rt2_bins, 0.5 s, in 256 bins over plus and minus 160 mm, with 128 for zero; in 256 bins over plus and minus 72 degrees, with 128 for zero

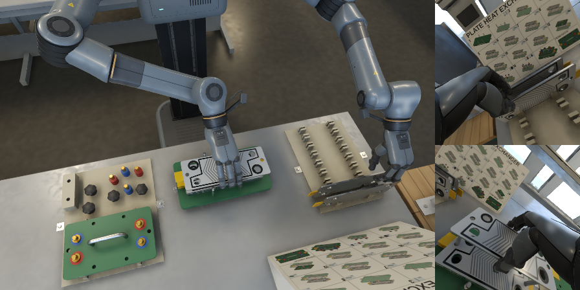R 622 19 117, 13 5 -99, 99 0 13, 84, tips 17 -2 124, 29 101 125, 6 97 124, -17 99 121. L 730 428 105, 9 -10 -99, -100 -2 -9, 16, tips 17 -31 124, 25 -63 125, 6 -63 124, -13 -40 67. Base. Camera 942 -108 803, -50 14 -86, 24 97 2

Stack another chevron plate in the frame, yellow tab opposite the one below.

0 111 128 115 128 129 128 72 128 128 128 128 128 127 128 128 129 128 126 128 129 128 117 128 128 128 243 128 123 128 127 134 128 128 133 129 128 128 128 128 128 128
